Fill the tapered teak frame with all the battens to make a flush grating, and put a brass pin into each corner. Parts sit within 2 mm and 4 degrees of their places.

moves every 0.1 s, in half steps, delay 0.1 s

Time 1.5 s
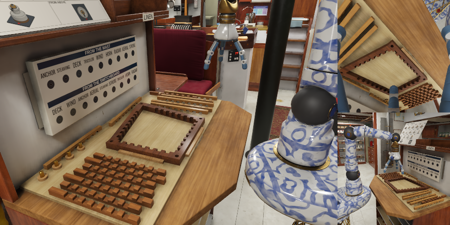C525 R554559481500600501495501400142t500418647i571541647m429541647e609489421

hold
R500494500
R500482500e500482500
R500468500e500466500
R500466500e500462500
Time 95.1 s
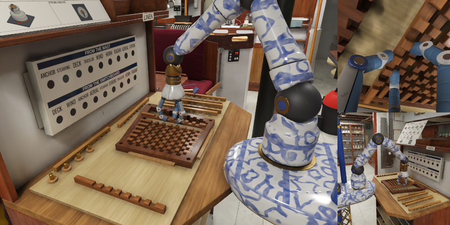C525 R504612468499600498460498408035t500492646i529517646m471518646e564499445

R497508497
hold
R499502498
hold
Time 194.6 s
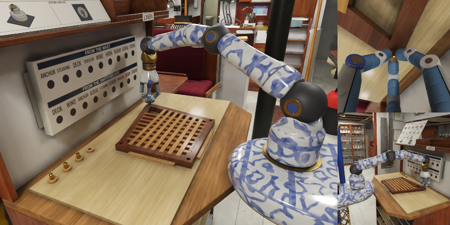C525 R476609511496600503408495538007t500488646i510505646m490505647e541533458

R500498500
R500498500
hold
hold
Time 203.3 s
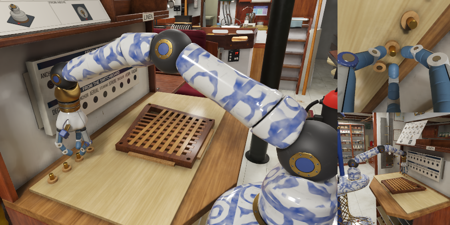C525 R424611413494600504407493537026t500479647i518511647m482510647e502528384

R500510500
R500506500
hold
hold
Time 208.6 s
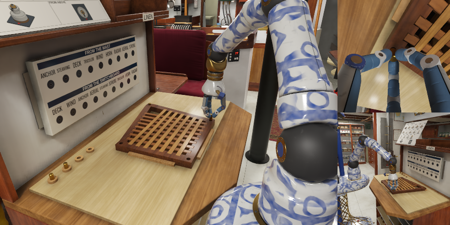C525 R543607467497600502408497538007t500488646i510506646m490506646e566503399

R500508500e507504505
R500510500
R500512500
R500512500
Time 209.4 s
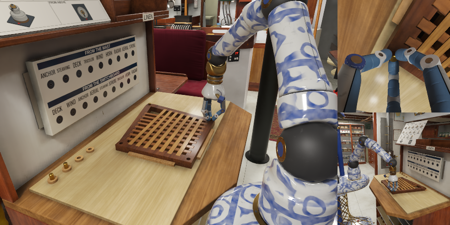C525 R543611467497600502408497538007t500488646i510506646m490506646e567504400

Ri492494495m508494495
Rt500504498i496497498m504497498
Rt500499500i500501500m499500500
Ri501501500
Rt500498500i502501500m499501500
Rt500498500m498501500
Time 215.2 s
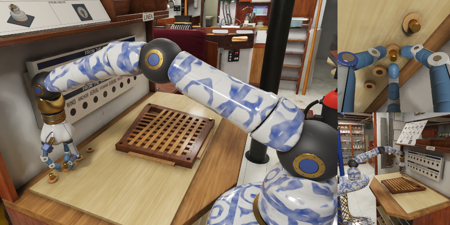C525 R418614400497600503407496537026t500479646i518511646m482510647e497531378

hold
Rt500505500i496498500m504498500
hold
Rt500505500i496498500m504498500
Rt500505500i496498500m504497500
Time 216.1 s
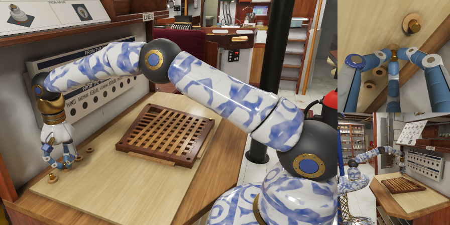C525 R418614400497600503407496537010t500488647i512507647m488506647e497531378

Rt500503499i496498498m504498498
Rt500506496i492496495m508495495
Rt500508496i491495494m511494494
Rt500506496i493496495m508495495
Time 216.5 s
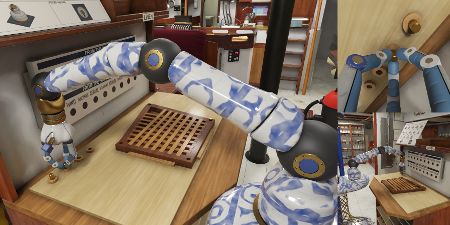C525 R418614400497600503407496537008t500489647i510506647m489506647e497531378

hold
Rt500506497i493496496m508495495
hold
Ri492496496
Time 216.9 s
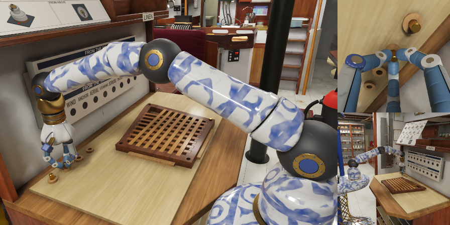C525 R418614400497600503407496537008t500489646i511506646m490505646e497531378

hold
R500490500m509495496
R502474499
R517460501
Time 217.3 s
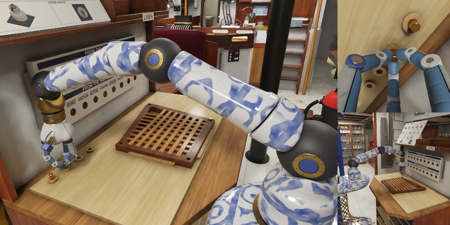C525 R418613400497600503407496537008t500489646i511506646m490506646e497531378

R542454506t500507497m509495495
R570460514i491495495
R589472521t500508496m510494494
R598482532499500498500i490494495e573432522
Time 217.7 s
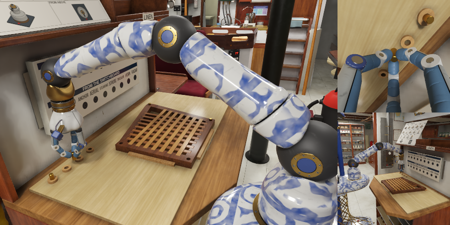C525 R428605402496600503407496537007t500489646i511506646m490506647e504520379

R597488541
R592492553i490494494m510494494
R584496565497500497500
R568502576
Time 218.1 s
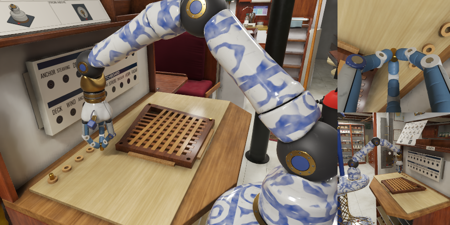C525 R448603411497600502407496537007t500489646i511506646m490505646e519508382

R547508583
R527514572
R512522545500502497500
R503520521
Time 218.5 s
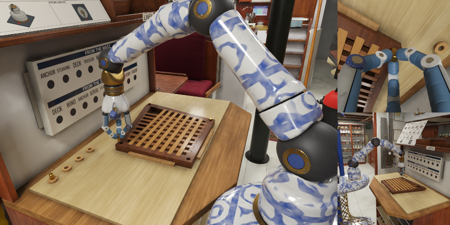C525 R457605427498600501407498538007t500489646i511506646m490505646e524508389

hold
hold
R500500500
hold
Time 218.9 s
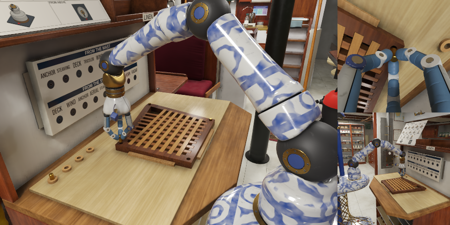C525 R457607428499600501408498538007t500489646i511506646m490505646e523511391

R500502500501500502500
R502504499503500503500
R503508497
R502510499
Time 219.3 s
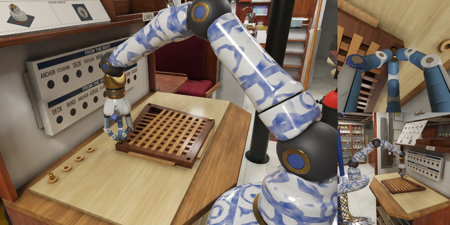C525 R457608428497600502408497538007t500489646i511506646m490505646e523510390

R500510500
R500510500
R500510500
R500512500
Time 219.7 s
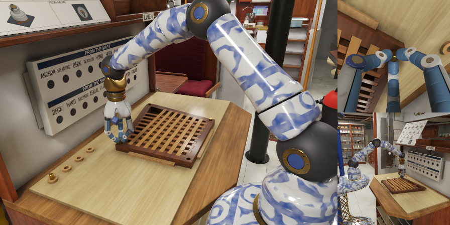C525 R457610428497600502408497538007t500489646i511506646m490505646e523511391

hold
Ri490495495m510493494
hold
hold
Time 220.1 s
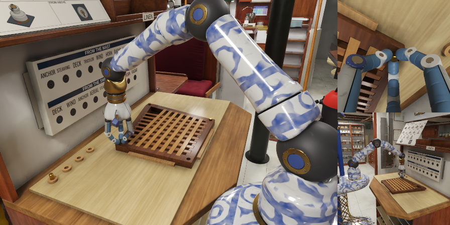C525 R457611428497600503408497538007t500489646i511506646m490505646e522511391

Rt500505498i494497497m506496497
Rt500501500i499500500m501500500
Rt500499500i501500500m499501500
Rt500498500i501501500m499501500
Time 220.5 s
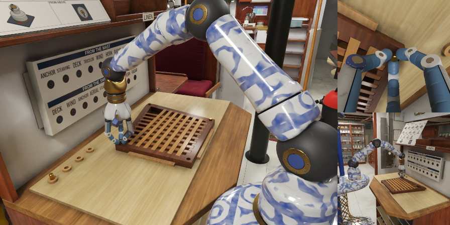C525 R457611428497600503408497538009t500488647i511506647m489506647e522511391

Rt500498499i502501499m498501499
Rt500497499i502501499
Rt500493500i507504500m494504500
Rt500493500i505503500
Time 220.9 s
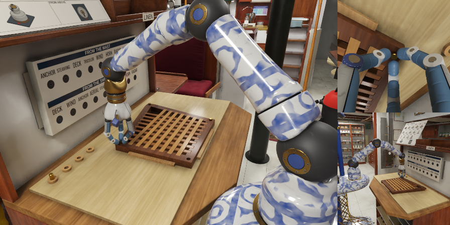C525 R457611428497600503408497538014t500485646i513507646m487507646e522511391

Ri504503501
hold
hold
hold
R505490493
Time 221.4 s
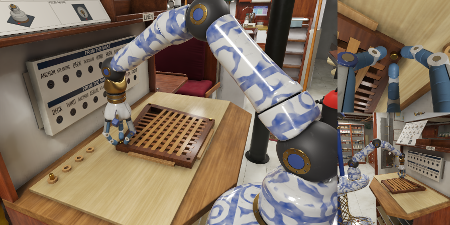C525 R457611428497600503408497538026t500479646i518511647m482510647e522511391

R511480482
R525474455
R533478427
R526482404499498498500
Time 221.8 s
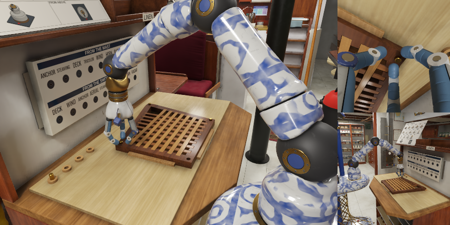C525 R460608422497600503408496538026t500479646i518511647m482510647e525507388

R508486396
R480490399e495482463
R454492408497500497500e475502474
R428494425e455520484
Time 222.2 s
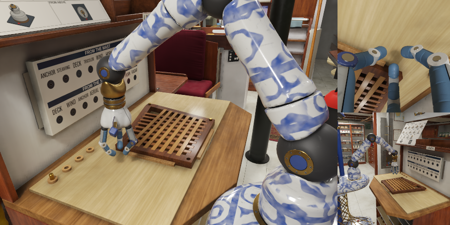C525 R460605401497600502407497538026t500479646i518511647m482510647e528499378

R410496440e440534488
R400498456e431546493
R396500467500500500500e425558495
R392502478
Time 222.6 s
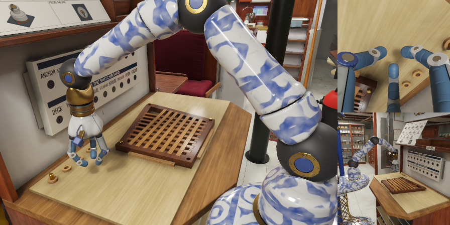C525 R441604390499600502407499538026t500479646i518511647m482510647e516505375

R393504486498500501500
R395506494
R402510499500500500500
R433518502
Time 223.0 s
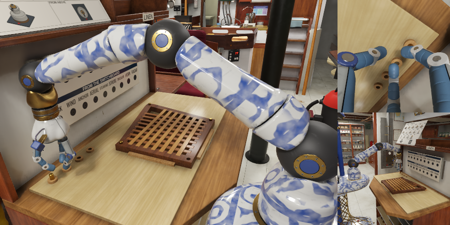C525 R419605387500600501407500537026t500479646i518511647m482510647e500522373

R464524501
R490516503
R496506501
hold
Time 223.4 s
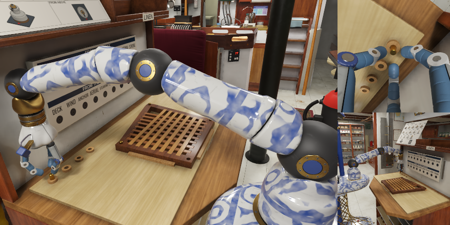C525 R412609387500600501407500537026t500479646i518511647m482510647e492535371

hold
R503508503
R503516503
R503522503
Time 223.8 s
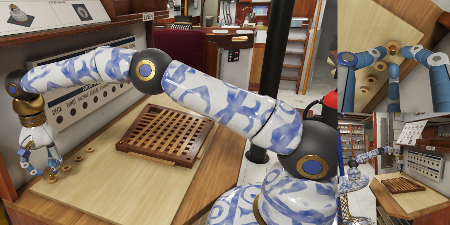C525 R412610387500600502407499537026t500479646i518511647m482510647e492535371

R501520502
R500516500
R500512500
hold
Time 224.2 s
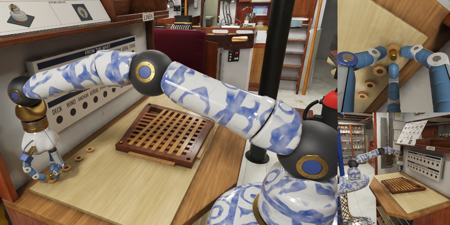C525 R412614387500600502407499537026t500479646i518511647m482510647e492536372

hold
hold
Rt500504501i496497500m505497500
hold
Rt500504501i495497500m505497500
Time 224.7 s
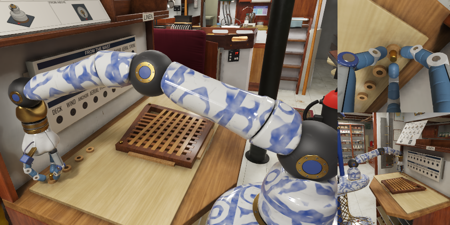C525 R413614387500600502407499537022t500481647i517510647m484509647e492536372

Rt500506500i495497500m505497500
Rt500506500i495497500m505497500
Rt500506500i495497500m505497500
Rt500506499i495497499m506497499
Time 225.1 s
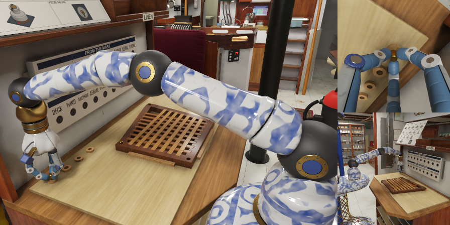C525 R413614387500600502407499537010t500487647i511507647m489506648e492536372

Rt500503498i496498498m505497497
Rt500506496i492495495m509495494
Rt500509495i488493493m512492492
Rt500510495i488493493
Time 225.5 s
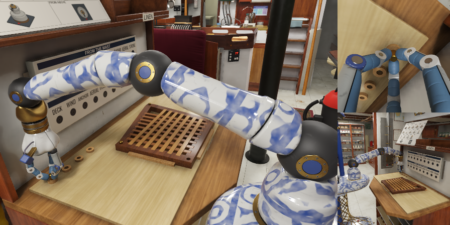C525 R413614387500600502407499537008t500488647i510506647m490506647e492536372

Ri489494493m511493493
hold
hold
R500482500
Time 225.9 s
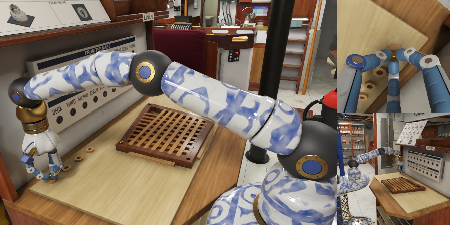C525 R413614387500600502407499537007t500488647i510506646m490506647e492536372

R506464500
R532454504
R565458508
R591468515
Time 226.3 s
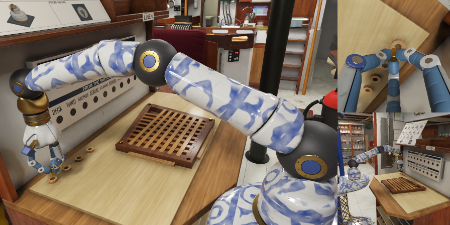C525 R417608388500600502407499537007t500488647i510506646m490506647e494531372

R605480516
R611488516
R611492516
R612494518e580436508
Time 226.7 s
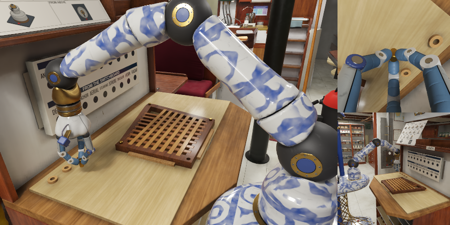C525 R438604391499600501407498538007t500488647i510506646m490506647e510511375

R612494518
R612496518
R609498517
R611498519
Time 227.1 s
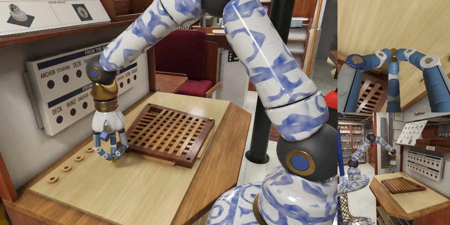C525 R461603395499600501407498538007t500488647i510506646m490506647e527498375

R611498519
R609498517
R609500517
R609502517
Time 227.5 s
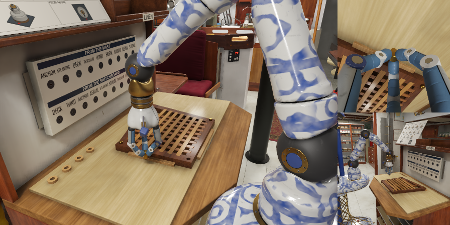C525 R484602398499600501407498538007t500488647i510506646m490506647e541490370

R609504517
R606506517
R598510516
R568516513
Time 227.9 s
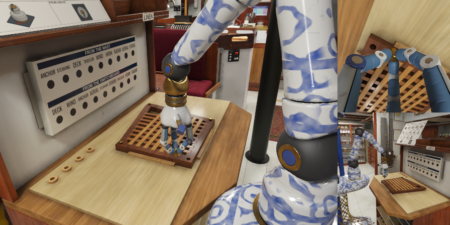C525 R507603402499600501407498538007t500488647i510506646m490506647e552485363

R538520507
R514514504
hold
hold
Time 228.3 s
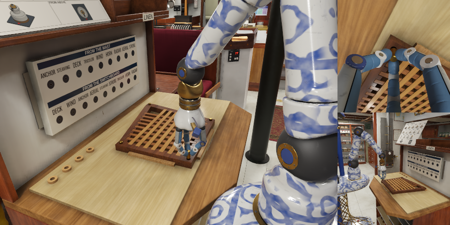C525 R514607403499600500407499538007t500488647i510506646m490506647e554484362

hold
R500500500
R500502500
R501506502
R501508502
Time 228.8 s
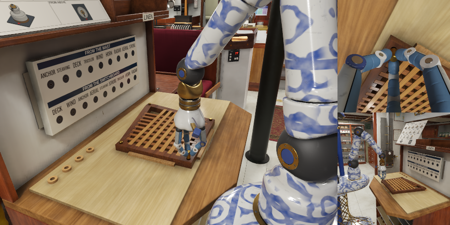C525 R514607403499600501407499538007t500488647i510506646m490506647e554485363

R500510500
R500510500
R500510500
R500510500
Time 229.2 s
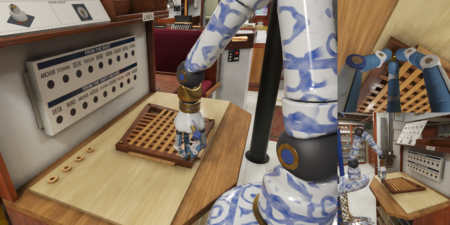C525 R514609403499600501407499538007t500488647i510506646m490506647e553485364

R500510500
Ri490494494m510492494
hold
hold
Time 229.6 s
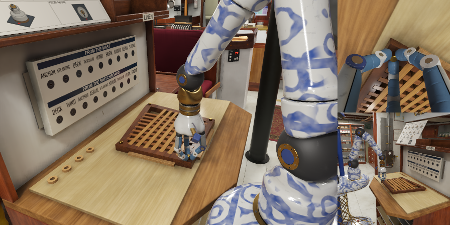C525 R514611403499600500407499538007t500488647i510506646m490505647e553486366

Rt500505498i494496497m506496497
Rt500501500i499500500m501500500
Rt500499500i501500500m500501500
Rt500498500i501501500m499501500
